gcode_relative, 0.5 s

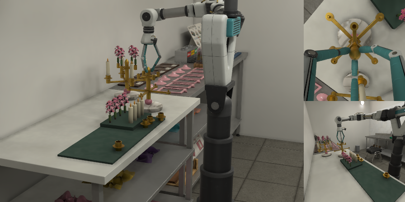R 534 -509 221, 0 1 -100, 95 32 0, 22, tips 0 -17 199, 16 9 199, -15 10 199. Base. Camera -466 1800 728, 38 -89 -26, -92 -39 0

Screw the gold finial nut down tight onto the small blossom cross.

G91 G1 X-0.3 Y-1.3 Z0.5 A-0.1 B0.0 C18.2 S30.3
M100 (thumb) 0.0 -8.7 2.4
M100 (index) 14.2 5.7 3.6
M100 (middle) -12.1 6.9 3.4
